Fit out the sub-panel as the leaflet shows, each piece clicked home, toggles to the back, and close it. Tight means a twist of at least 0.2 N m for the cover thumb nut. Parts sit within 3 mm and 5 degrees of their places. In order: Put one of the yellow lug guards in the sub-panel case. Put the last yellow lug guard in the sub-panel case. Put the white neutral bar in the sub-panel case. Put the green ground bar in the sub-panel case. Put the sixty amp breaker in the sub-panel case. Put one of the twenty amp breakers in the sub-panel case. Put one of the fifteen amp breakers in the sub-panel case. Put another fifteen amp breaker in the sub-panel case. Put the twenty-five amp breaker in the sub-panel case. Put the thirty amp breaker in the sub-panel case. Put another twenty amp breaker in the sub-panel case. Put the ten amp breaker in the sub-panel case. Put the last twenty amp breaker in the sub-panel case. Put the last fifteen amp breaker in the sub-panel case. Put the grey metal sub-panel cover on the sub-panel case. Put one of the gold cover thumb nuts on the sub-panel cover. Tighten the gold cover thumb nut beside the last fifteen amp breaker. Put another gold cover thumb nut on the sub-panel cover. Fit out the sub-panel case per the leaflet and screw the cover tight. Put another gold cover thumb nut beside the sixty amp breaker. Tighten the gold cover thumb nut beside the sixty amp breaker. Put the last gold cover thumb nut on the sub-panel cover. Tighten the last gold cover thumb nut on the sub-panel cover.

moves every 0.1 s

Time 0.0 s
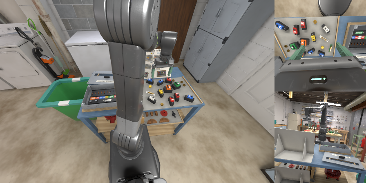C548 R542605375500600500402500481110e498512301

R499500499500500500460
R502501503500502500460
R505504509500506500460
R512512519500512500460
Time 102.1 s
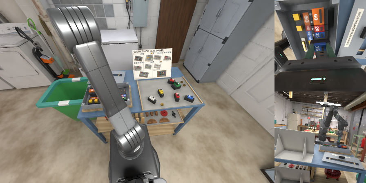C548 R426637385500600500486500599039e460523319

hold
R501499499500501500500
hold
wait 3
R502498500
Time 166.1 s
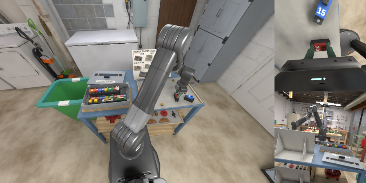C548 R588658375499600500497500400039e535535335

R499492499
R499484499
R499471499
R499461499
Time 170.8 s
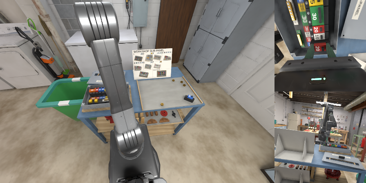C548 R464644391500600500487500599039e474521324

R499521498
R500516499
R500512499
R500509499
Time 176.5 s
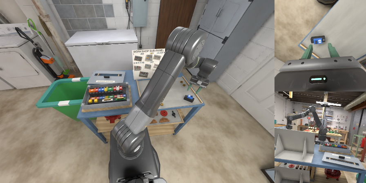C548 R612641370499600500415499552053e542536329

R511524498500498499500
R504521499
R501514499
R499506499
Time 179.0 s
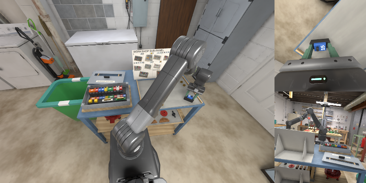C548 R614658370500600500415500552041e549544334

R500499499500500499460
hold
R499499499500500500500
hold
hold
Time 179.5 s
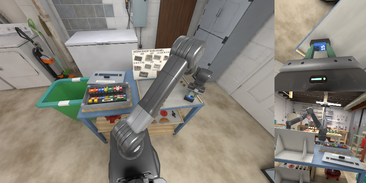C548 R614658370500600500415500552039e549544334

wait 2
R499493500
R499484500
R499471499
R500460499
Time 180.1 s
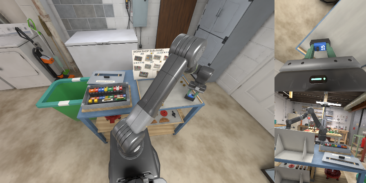C548 R614652370500600500415500552039e547541332

R500455499
R499456499
R497461500500499500500
R493469501500497500500
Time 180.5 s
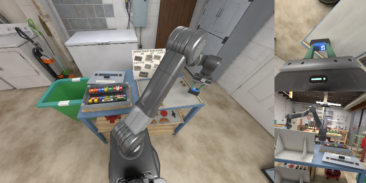C548 R614633370500600500414500552039e542535327

R482481503500492500500
R469492504500486500500
R454497506500480500500
R444498508500476500500
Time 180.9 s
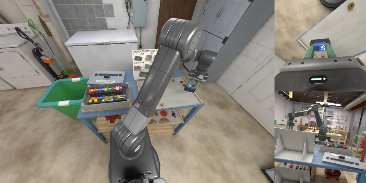C548 R601628372500600500406500533039e532529324

R438498509500473500500
R437499509500472501500
R437499509500472501500
R437499509500472500500
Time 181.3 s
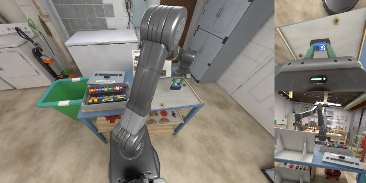C548 R574628376500600500400500492039e517521321

R437499509500472500500
R437499509500472501500
R437499509500472501500
R437499510500472501500
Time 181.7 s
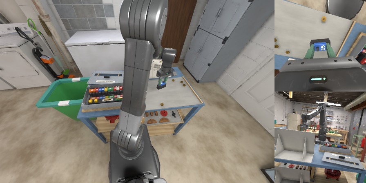C548 R546628380501600500413500451039e504517316

R437499510500472501500
R437499509500472501500
R437499509501472501500
R437499510501472501500
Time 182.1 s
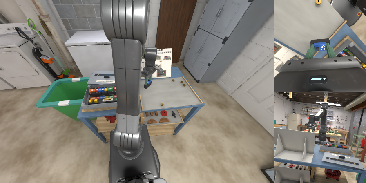C548 R519628384500600500442500419039e495515313

R437499510500472500500
R437499510500472500500
R437499510500472501500
R439499510500473501500
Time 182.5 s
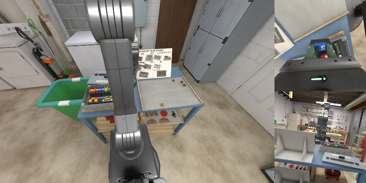C548 R491628388501600500481500402039e486515313

R446500509500476501500
R456501507500481501500
R472508505500488501500
R485516503500493501500
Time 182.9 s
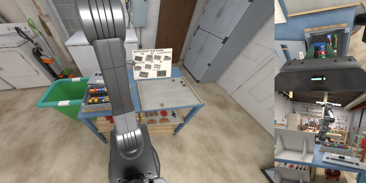C548 R472630391500600500511500401039e480517316

R494519501
R499516500
R501509499
hold
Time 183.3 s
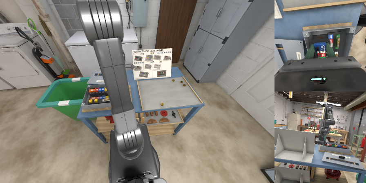C548 R471637391500600500513500401039e478519321

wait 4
R501499499
hold
hold
hold
R500506499
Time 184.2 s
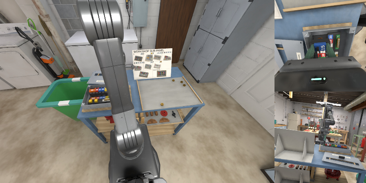C548 R471637391500600500513500401039e478519321

R500513499
R499520499
R499523499
R499521499
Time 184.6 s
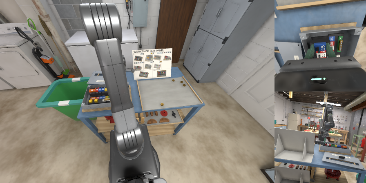C548 R470646391500600500513500401039e476521326

R499517499
R500512499
R501508499
R501507499
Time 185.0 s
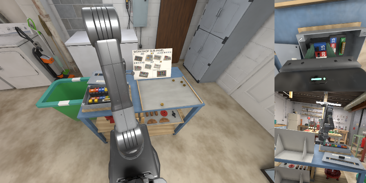C548 R470652391499600500513500401039e475524330

R500506499
R500508499
R500511499
R501512499
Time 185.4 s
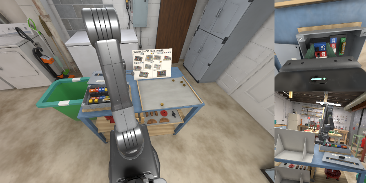C548 R470652392500600500513500401039e474524331

R501513499
R501511499
R501508499
R501503499
R501498499
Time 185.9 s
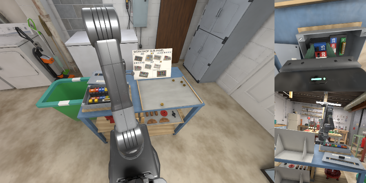C548 R470652391500600500513500401039e475524330

R501497499
R501496499
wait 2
R501498499
R501499499500500500514
hold
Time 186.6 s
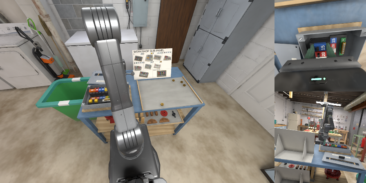C548 R470652391500600500513500401039e475524330

R501500499
hold
hold
hold
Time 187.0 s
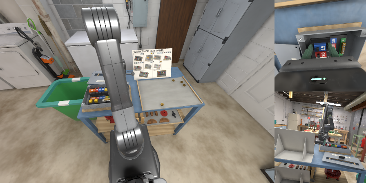C548 R470652391500600500513500401053e475524330

R500492499
R500484499
R500474499
R499469501500500500475
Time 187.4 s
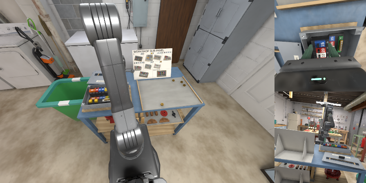C548 R470644391500600500513500401053e476521326

R494475506
R486486514500501500500
R475494524500502500500
R466498533500503500500
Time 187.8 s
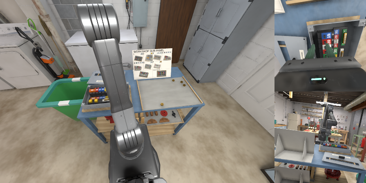C548 R462638400500600500511500401028e474522326

R460500540500504500500
R456500543500504500500
R455500544500504500500
R456500544501504501500
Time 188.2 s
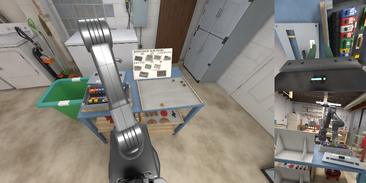C548 R442638418501600499505499400028e464532339

R456500544501504501500
R457499543500504500500
R459500540500503500500
R463502536501503501500
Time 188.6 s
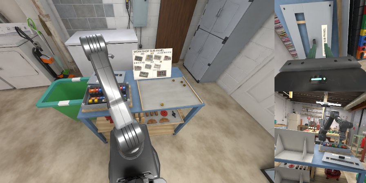C548 R424639437501600499499499400028e453548352

R472509528
R482518518501502501500
R492525509
R499528502
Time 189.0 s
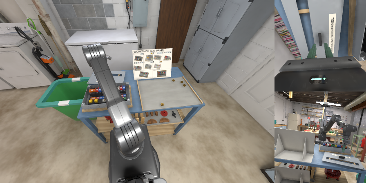C548 R416648444500600500497500400028e446560360

R501526500
R501521500
R501513499
hold
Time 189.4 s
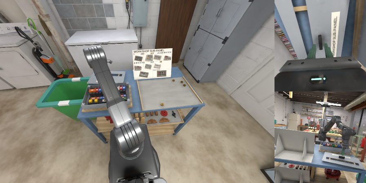C548 R416656444500600500497500400028e445564362

hold
R501499499
hold
hold
R501505499
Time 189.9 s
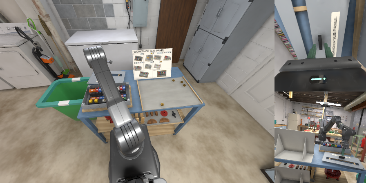C548 R416656444500600500497500400028e445564362

R501513499
R501520499
R501521499
R501515499
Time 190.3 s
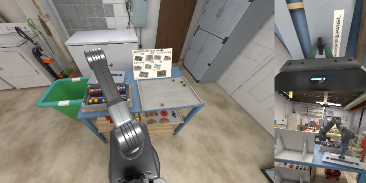C548 R416665444500600500497500400028e444567363

R501506499
hold
hold
R501499499500500500472
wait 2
